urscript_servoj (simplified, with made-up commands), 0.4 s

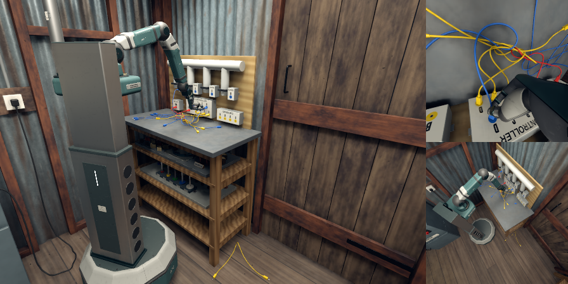R joints 19 64 95 -20 -123, 656 -246 957, 57 -73 -38, 29 61 -74, 0, tips 16 38 125, 16 54 126, 6 43 68. Torso joints 844. Base. Camera -915 -795 1325, 90 26 -35, 29 -96 1
servoj([0.3341, 1.1090, 1.6584, -0.3513, -2.1539])
rq_move(255)
set_thumb([0.016, 0.038, 0.125])
set_index([0.016, 0.054, 0.126])
set_middle([0.006, 0.043, 0.068])
set_torso([0.844])
set_base([0.000, 0.000, 0.0000])

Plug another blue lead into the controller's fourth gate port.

servoj([0.3345, 1.1063, 1.6561, -0.3462, -2.1548])
set_thumb([0.017, 0.054, 0.119])
set_index([0.019, 0.039, 0.120])
set_middle([0.006, 0.043, 0.064])
set_base([0.000, 0.000, -0.0006])
